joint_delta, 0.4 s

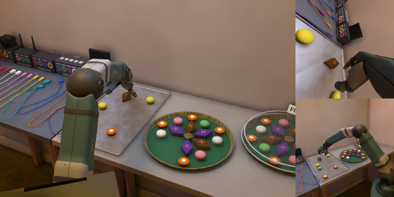R joints 23 32 86 12 -36, 697 -285 68, 13 -44 -89, 99 8 11, 30, tips 15 16 124, 15 78 125, 7 43 74. Torso joints 477. Base. Camera -579 -85 849, 82 -17 -54, -22 -97 -3

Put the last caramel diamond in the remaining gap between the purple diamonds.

R468540467472479501t500500500i500500500m500500500 B500500500
